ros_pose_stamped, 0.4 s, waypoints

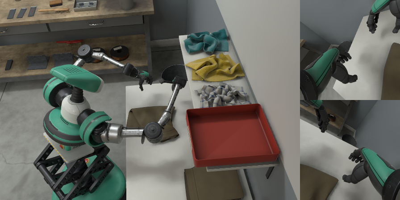R 655 -251 885, -9 5 -99, 75 67 -4, 60, tips 15 9 124, 21 84 125, 4 85 125, -12 85 121, -27 87 109. L 568 -81 891, -1 -11 -99, -100 -10 2, 60, tips 15 -9 124, 21 -85 125, 4 -85 125, -13 -85 122, -27 -87 109. Base. Camera -264 -1136 2241, 42 52 -74, 73 -68 -6
right_pose: {position: {x: 0.6551, y: -0.2514, z: 0.8855}, orientation: {x: -0.409, y: -0.911, z: -0.004, w: 0.052}}
right_gripper: {position: 0.0603}
right_thumb: {thumb_x: 0.0148, thumb_y: 0.0091, thumb_z: 0.1244}
right_index: {index_x: 0.0210, index_y: 0.0842, index_z: 0.1249}
right_middle: {middle_x: 0.0042, middle_y: 0.0846, middle_z: 0.1252}
right_ring: {ring_x: -0.0123, ring_y: 0.0851, ring_z: 0.1214}
right_little: {little_x: -0.0273, little_y: 0.0870, little_z: 0.1090}
left_pose: {position: {x: 0.5684, y: -0.0808, z: 0.8914}, orientation: {x: 0.740, y: -0.671, z: 0.033, w: 0.046}}
left_gripper: {position: 0.0604}
left_thumb: {thumb_x: 0.0149, thumb_y: -0.0091, thumb_z: 0.1244}
left_index: {index_x: 0.0212, index_y: -0.0846, index_z: 0.1255}
left_middle: {middle_x: 0.0040, middle_y: -0.0845, middle_z: 0.1250}
left_ring: {ring_x: -0.0127, ring_y: -0.0846, ring_z: 0.1217}
left_little: {little_x: -0.0272, little_y: -0.0870, little_z: 0.1090}
base: {forward: 0.0000, left: 0.0000, turn_left: 0.000}

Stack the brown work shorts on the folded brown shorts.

right_pose: {position: {x: 0.6548, y: -0.2516, z: 0.8855}, orientation: {x: -0.409, y: -0.911, z: -0.003, w: 0.048}}
right_gripper: {position: 0.0598}
right_thumb: {thumb_x: 0.0150, thumb_y: 0.0096, thumb_z: 0.1243}
right_index: {index_x: 0.0210, index_y: 0.0844, index_z: 0.1249}
right_middle: {middle_x: 0.0042, middle_y: 0.0848, middle_z: 0.1252}
right_ring: {ring_x: -0.0122, ring_y: 0.0853, ring_z: 0.1214}
right_little: {little_x: -0.0271, little_y: 0.0860, little_z: 0.1091}
left_pose: {position: {x: 0.5681, y: -0.0811, z: 0.8915}, orientation: {x: 0.740, y: -0.671, z: 0.032, w: 0.045}}
left_thumb: {thumb_x: 0.0150, thumb_y: -0.0089, thumb_z: 0.1244}
left_index: {index_x: 0.0211, index_y: -0.0848, index_z: 0.1255}
left_middle: {middle_x: 0.0040, middle_y: -0.0838, middle_z: 0.1251}
left_ring: {ring_x: -0.0127, ring_y: -0.0843, ring_z: 0.1217}
left_little: {little_x: -0.0271, little_y: -0.0869, little_z: 0.1090}
base: {forward: -0.0568, left: -0.0850, turn_left: 0.126}
